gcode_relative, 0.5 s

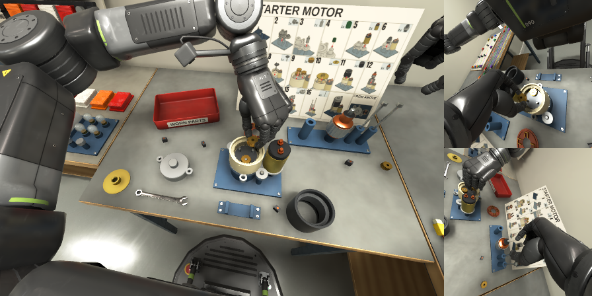R 460 -275 1063, 0 0 -100, 56 83 0, 14, tips 15 26 125, 15 68 126, 7 43 74, -10 40 66, -21 39 60. L 367 -11 961, -3 -1 -100, 76 65 -3, 9, tips 16 -28 124, 16 -60 126, 7 -44 66, -10 -42 58, -22 -41 53. Base. Camera 139 11 1268, 53 12 -84, 17 -98 -3

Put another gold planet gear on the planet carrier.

T1 G91 G1 X-0.1 Y0.2 Z0.1 A0.0 B0.0 C0.0 S14.2
T2 G91 G1 X0.1 Y-3.8 Z-11.1 A0.2 B-0.3 C-1.8 S0.0
T2 M100 (thumb) -0.6 2.5 0.5
T2 M100 (index) -0.2 -2.4 1.1
T2 M100 (middle) 0.1 -0.1 1.8
T2 M100 (ring) 0.2 0.7 1.3
T2 M100 (little) -0.2 1.2 2.3
